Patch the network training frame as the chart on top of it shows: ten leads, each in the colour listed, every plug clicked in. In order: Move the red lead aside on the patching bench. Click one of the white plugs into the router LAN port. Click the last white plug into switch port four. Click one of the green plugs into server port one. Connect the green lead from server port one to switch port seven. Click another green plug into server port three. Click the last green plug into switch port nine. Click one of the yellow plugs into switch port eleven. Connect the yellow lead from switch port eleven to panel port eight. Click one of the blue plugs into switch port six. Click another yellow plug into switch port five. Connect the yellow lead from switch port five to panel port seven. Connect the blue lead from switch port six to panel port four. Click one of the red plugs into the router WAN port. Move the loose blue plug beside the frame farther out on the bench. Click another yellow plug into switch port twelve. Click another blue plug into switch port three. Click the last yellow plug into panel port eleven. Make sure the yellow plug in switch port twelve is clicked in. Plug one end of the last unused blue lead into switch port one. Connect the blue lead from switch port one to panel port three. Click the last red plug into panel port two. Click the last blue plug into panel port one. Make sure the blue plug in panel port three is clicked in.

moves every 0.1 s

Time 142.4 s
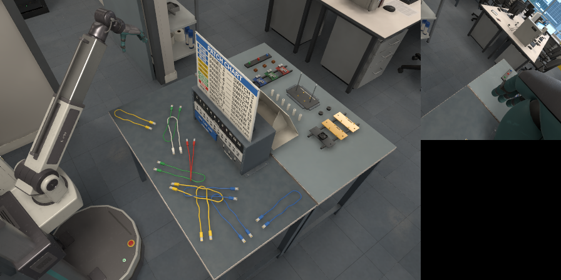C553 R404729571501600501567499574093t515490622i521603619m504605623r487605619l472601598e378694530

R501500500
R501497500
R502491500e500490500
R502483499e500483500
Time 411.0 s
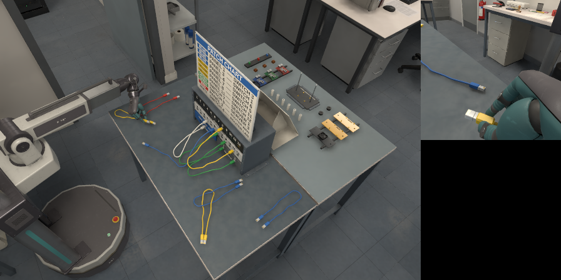C553 R406830535549584479460500408000t517541621i515565623m507533570r492528564l483531556e371785555

R487453511499488496500t500514494i502485496
R486448513499488496500t501517492i503481495
R487447513498488496500t502520490i504478494
R490446510498488495500t502523488i504475492
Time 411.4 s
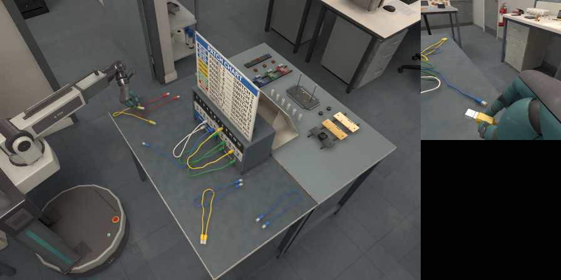C553 R399806541558581487478500402000t517541621i516565623m507533570r492528564l483531556e358768556

R495445507499489494500t502525487i504472491
R501444504499491494500t503528485i505469489
R506444501499493494500
R509444499499494493500t504528484
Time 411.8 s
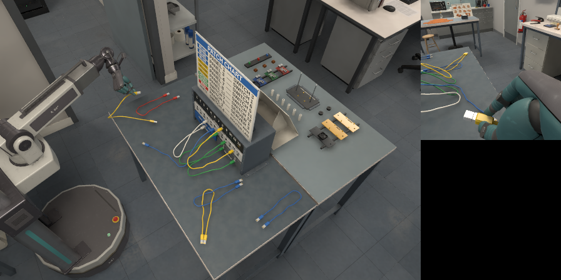C553 R398781544565575495492500400000t517541622i518564623m507533570r492528564l483531556e350750554

R510444499500494493500
R510444499500494493500
R510444498499494493500
R511445498499493493500
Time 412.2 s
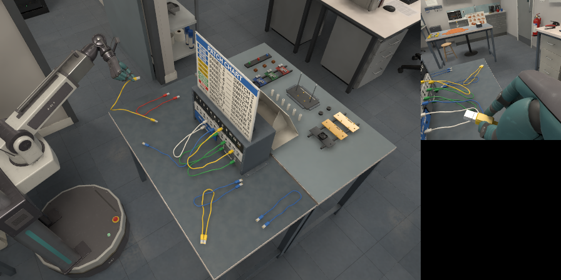C553 R402756543572569501501500400000t517541621i517564623m507533570r492528564l483531556e349732551

R513445498500493493500
R517445498500493493500
R522447499501492493500
R524448498501492493500
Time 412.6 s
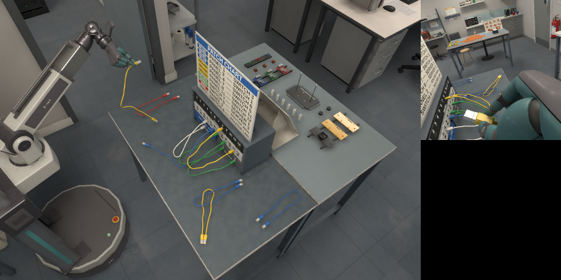C553 R409732543578562510513501401000t517541621i517564623m507533570r492528564l483531556e350715547

R525448497501492493500
R528455495501490495500t506528484i504470489
R531470491500489497500
R530496487499490501500
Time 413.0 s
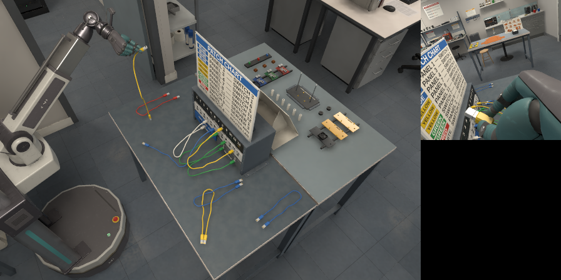C553 R420713541579557522526500404000t520542621i515564622m507533570r492528564l483531556e357701541

R525526483498492505500
R522545480497493507500t500527485
R521549478497494508500
R521548475497495508500
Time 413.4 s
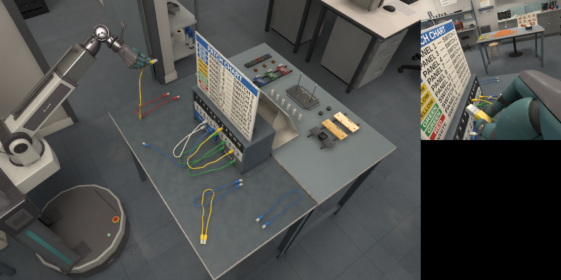C553 R429726534572564527536500407000t522542621i515563622m507533570r492528564l483531556e365711530

R522547473497495508500
R522545471497495507500
R522544470497495506500
R523545470497496506500t498527485
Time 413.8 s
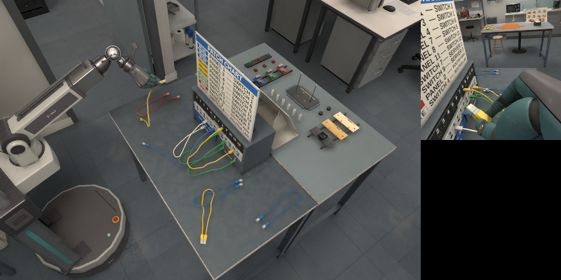C553 R439749520561573529544499410000t522542621i515563622m507533570r492528564l483531556e374725517

R524545471497496507500
R525544472498496506500
R527544473498496504500
R529544474498496504500
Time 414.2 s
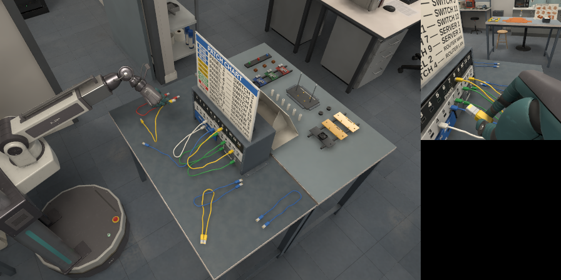C553 R449769508554579530550500413000t521542621i515563622m507533570r492528564l483531556e384738506

R531544476498497503500
R532543478498497503500t497527486
R532544478498497503500
R534543485498497502500
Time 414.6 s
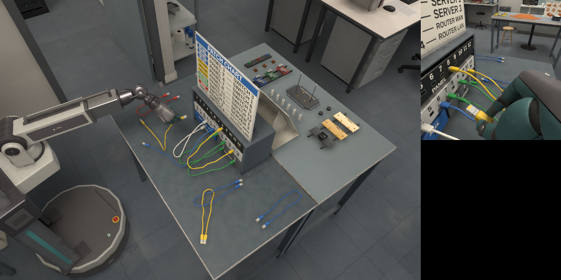C553 R463788498548582531554500416000t520541622i515564622m507533570r492528564l483531556e397753497

R537542496498497501500
R540539508497498501500
R541536518496498501500
R539532522497499501500
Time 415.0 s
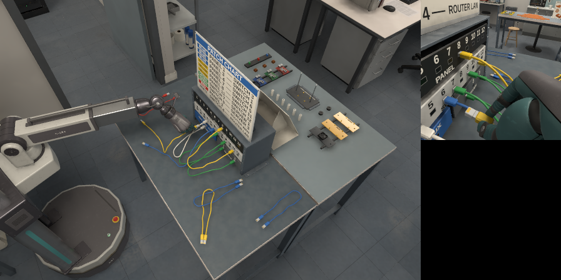C553 R479805500545584529557497418000t518541622i515564622m507533570r492528564l483531556e414766500

R534527521
R524519515499500500500
R511508507
Rt500525487i505473491
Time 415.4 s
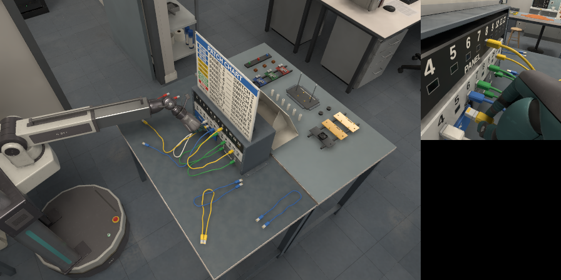C553 R489813506545585528558496418000t518541622i515564622m507533570r492528564l483531556e424773506

R500500501t499516492i503482495m500500499r500500498
Rt498512495i502487497
hold
R500500501
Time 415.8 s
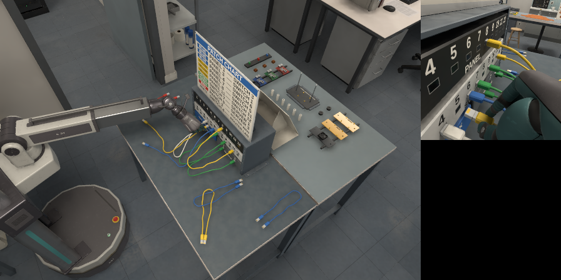C553 R489813506545585528558496418000t517540622i515564622m507533570r492528564l483531556e424773506

hold
hold
R500499501
hold
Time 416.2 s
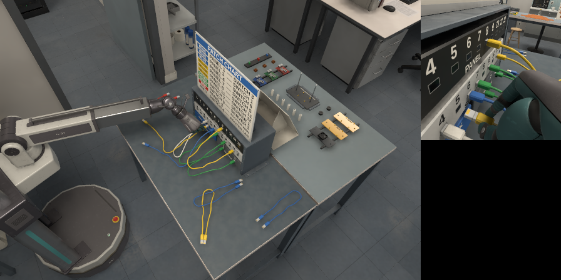C553 R489813506545585528558496418000t516540622i515564622m507533570r492528564l483531556e424773506

R500500501
hold
hold
R504500502503501504500
R507500503505503507500t501513494i502487497
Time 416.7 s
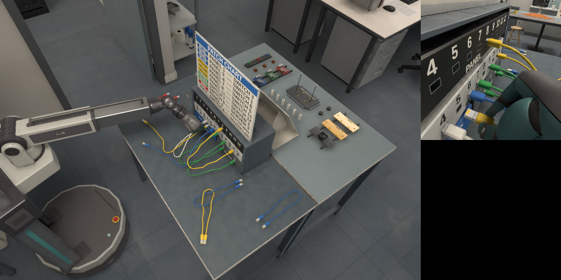C553 R490813507543585529557499418000t516540622i515564622m507533570r492528564l483531556e426772506

R506500502504502505500
R502500501501501502500
hold
hold
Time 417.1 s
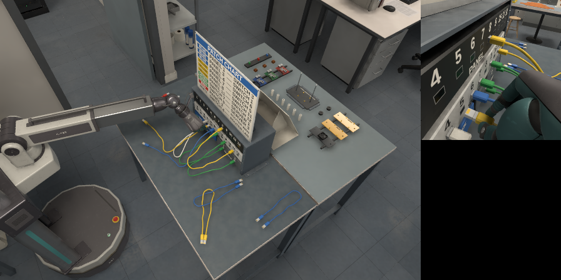C553 R491813507540586531555504417000t517540622i515564623m507533570r492528564l483531556e429771506

hold
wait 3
R502500501499498500500
R505501501
R504500502500499499500
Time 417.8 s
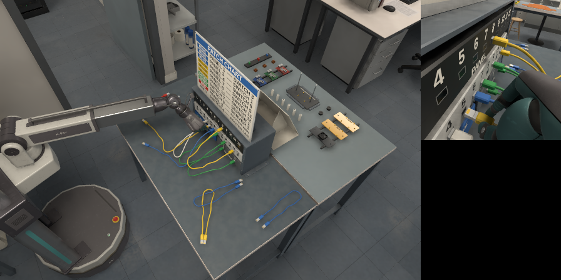C553 R492813507539587530557503418000t517540622i515564623m507533570r492528564l483531556e430771506

R502499502500499499500
R501500502
R501502502
R502503500
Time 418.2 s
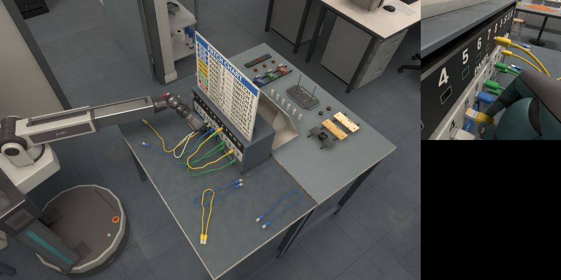C553 R493814508540586531557503418000t517541622i515564623m507533570r492528564l483531556e430771507

R502502499
R502499499
R501497500
R500496502t502513495
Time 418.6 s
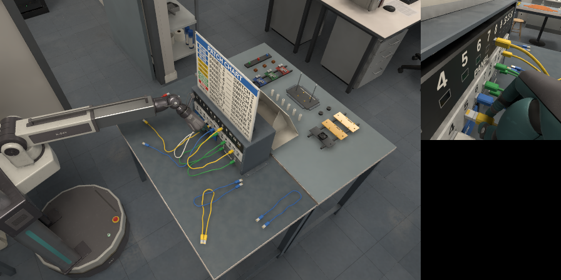C553 R493813508540586531557503418000t517540622i515564622m507533570r492528564l483531556e431771506

R499497504
R500500503
R501503502
R502503501t501515494i502483496
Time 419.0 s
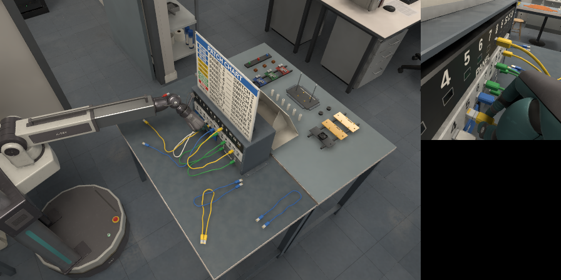C553 R493814508540586531557503418000t517540622i515564623m507533570r492528564l483531556e431771507

R503502500t501514494i502485496
R503500500t502517492i503482495
R502499501t503521490i503480494
R501499502t504524488i504477492
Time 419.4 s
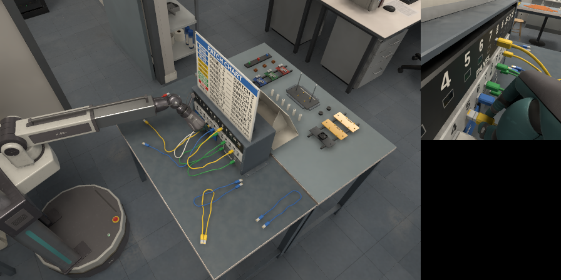C553 R494813508540586531557503418000t517540622i516564622m507533570r492528564l483531556e431771507

Rt504526487i505474491
Rt504528484i505471489
R501500501
hold
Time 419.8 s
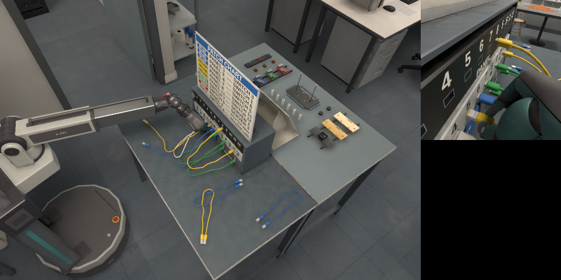C553 R493813508540586531557503418000t517541622i516563622m507533570r492528564l483531556e431771507

Rt504528485
Rt505532481i506465485m500500501
R502499502500501497500t506537475i508459480
R502499502502502491500t506538474i508458479
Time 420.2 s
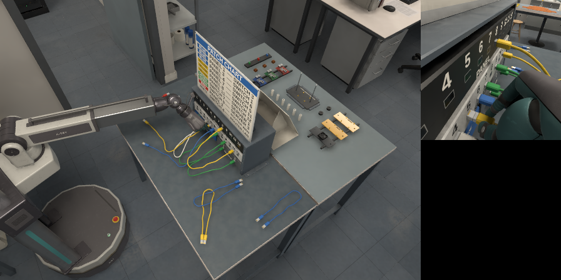C553 R494813509543585531556501417000t517541622i516563622m507533570r492528564l483531556e431772507

R501501501509501482500t507539473
R500503499516501474500t507538474
R499503498520501471500t507535477i508460481m500500499
R499503499520501473500t507528484i506468487l501500500
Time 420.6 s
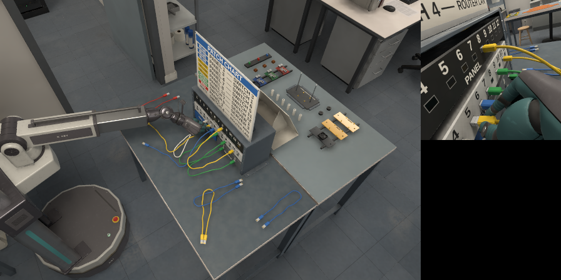C553 R494813509567559545555500417000t515542621i515564622m507533570r492528564l483531556e420784501

R500502502513501484500t507521490i504476493m500499498r500500498l501500499
R502500504507501495500t503523488i504475492m500499499
R503499505504501500500t504528484i505470489l500500501
R504499506503502502500t506534481i507465486r499501500
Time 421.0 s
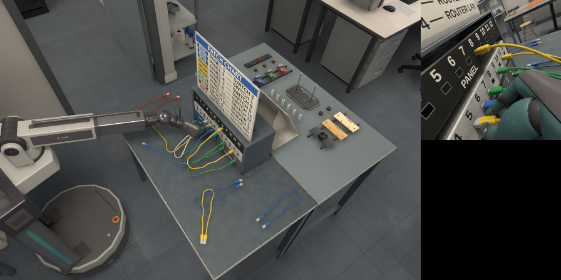C553 R495813509575543551554505416000t514542621i515564623m507532569r492528563l483531555e417790500

R503500508504502502500t507536477i508461482
R503500509504502502500t509539474i509457479
R504501508503501502500t509540472i509455477
R506502506502501502500l501500501
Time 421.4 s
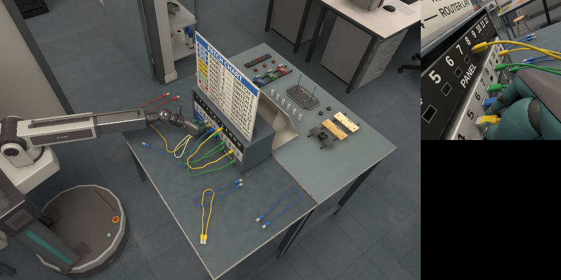C553 R495813510575543550551511415000t512544621i515565623m507532569r492529564l482531556e418789501

R508501505m500500501
R509499505501500501500
R507499506
R505499508
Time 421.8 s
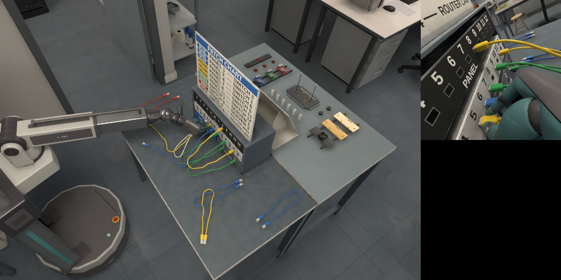C553 R496813510575543550550513414000t511544620i515566623m507533570r492529564l483531556e419788502

R503500509
R503501509
R504501507
R505501505501499500500
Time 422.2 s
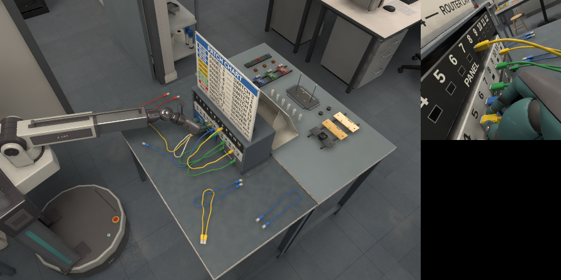C553 R496813511575543550549513414000t511546620i515567623m506533570r492529564l483531556e419788503

R505501504
hold
hold
R504501501495496496500
R502501498490493493500
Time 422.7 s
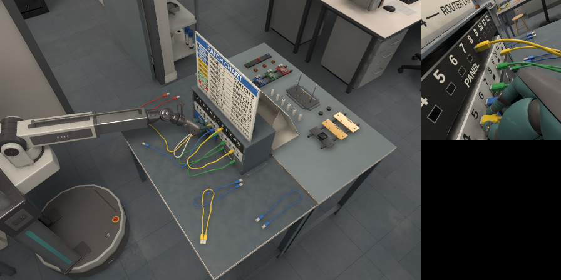C553 R496813511575543550552509415000t511545620i515567623m506533570r492529564l483531556e419789502

R500501497493495495500
R499501497
R499500498499500500500
hold
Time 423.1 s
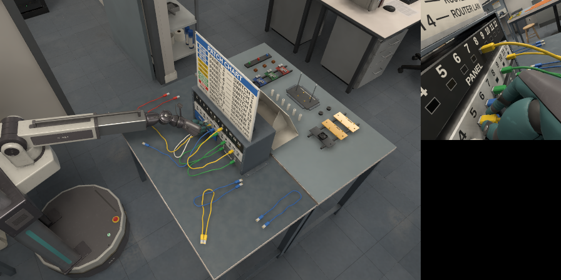C553 R496813511575543551556502417000t513545621i516566623m507533570r492529564l483531556e417791500

hold
R499499498t508534477i508457480m500500501r500500501l500500502
Rt504516490i504473491m500500506r500500503l501499505
R498498497t502492500i500493499m500502512r500501509l500499509
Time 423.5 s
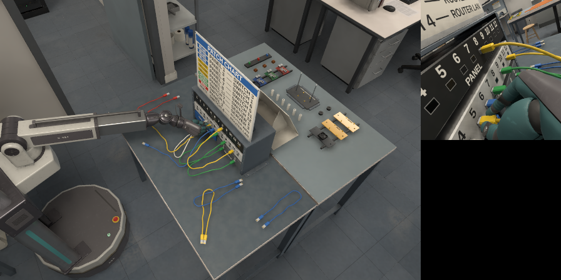C553 R496813510575543551556502417000t514541621i515564622m507533573r492529567l483530559e417791500

Rt502485501i500502500m500503513r500501507l500501512
R496497497t501486501i499504501l499502510
R494495497t500487501i499505501m500502506r499501503
R487490495499499501500t500490500i500502500m500501503r499501503
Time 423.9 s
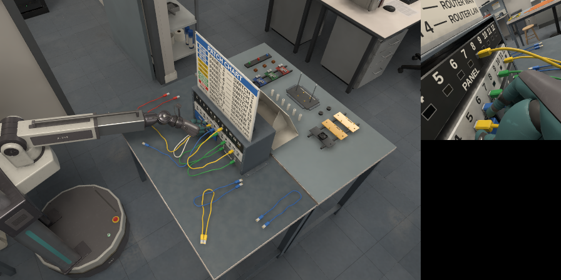C553 R493811508575543551556501417009t516528622i515568623m507536585r492530575l481532569e416790499

R477487494497496501500t499492500r499501503l501501502
R464496501492487503500t499499500r500501503
R455507511488477506500t500503500
R455512514487474507500t500505500r500500501
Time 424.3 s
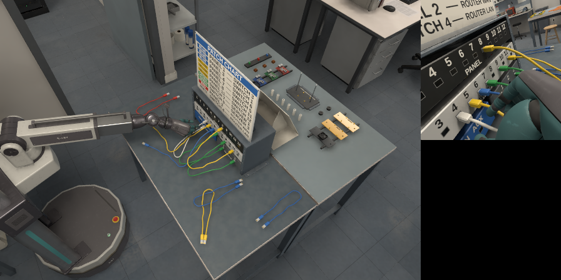C553 R476811510559555560574495432012t515525622i515568623m507536586r491532578l481532571e403786493

R458513514488474506500
R461513514489474505500
R463512514490473504500
R464512513492472504500
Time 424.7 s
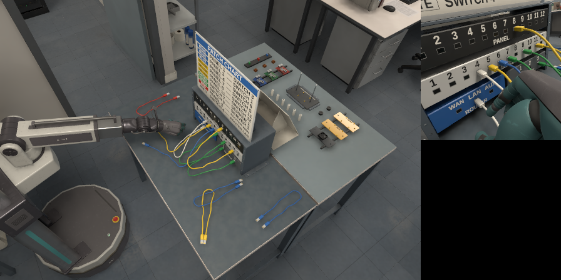C553 R458817516531568567593492465009t515528622i515568623m507536586r491531578l482532571e392785485

R463513513493468504500
R460514514493464504500
R458515514494462503500
R458516514495461503500
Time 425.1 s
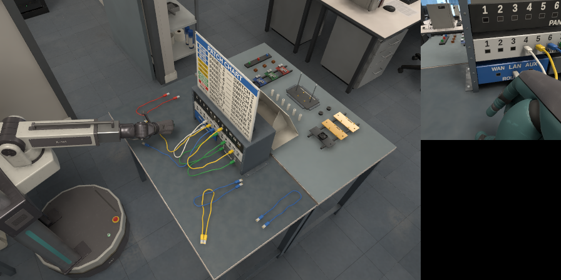C553 R439824522493576565598495517009t515528622i515568623m507536586r491531578l482532571e391786478

R459516514495460502500
R459516514496460502500
R462515513497464502500
R467514511497469501500
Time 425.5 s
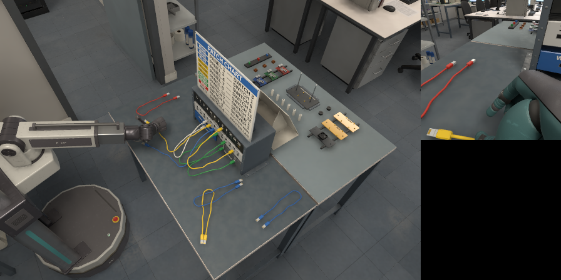C553 R420831526461580547575498566009t515528622i515568623m507536586r491531578l482532571e396789478

R478510508498478501500
R491504504
R498501501500497501500
hold
